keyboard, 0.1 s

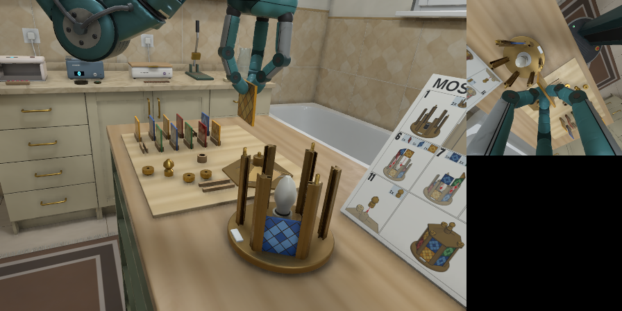R 32 79 463, -5 100 -1, -77 -3 64, 1, tips 0 -7 151, 10 6 153, -6 3 151. Base. Camera 324, 3 39 92, 100 -7 0

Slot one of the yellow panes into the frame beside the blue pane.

> d4 f10 s14 x1
